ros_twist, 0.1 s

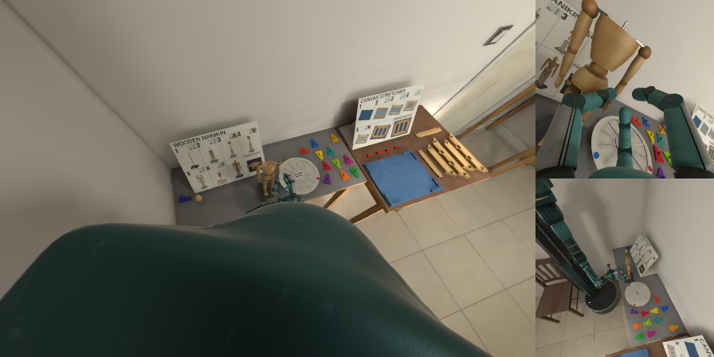R 450 84 980, 83 56 6, 55 -83 9, 28, tips 0 -23 152, 19 11 152, -19 11 152. Base. Head 21 64. Camera 89 22 1704, 42 16 -90, 35 -94 0

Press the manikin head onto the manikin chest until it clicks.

twist: {linear: {x: -0.062, y: 0.001, z: 0.081}, angular: {x: -0.01, y: 0.45, z: 0.16}}
gripper: {position: 0.043}
thumb: {thumb_x: 0.000, thumb_y: -0.056, thumb_z: -0.003}
index: {index_x: 0.050, index_y: 0.031, index_z: -0.002}
middle: {middle_x: -0.048, middle_y: 0.029, middle_z: -0.003}
cmd_vel: {linear: {x: 0.000, y: 0.000}, angular: {z: 0.00}}
head: {pan: 0.00, tilt: 0.00}
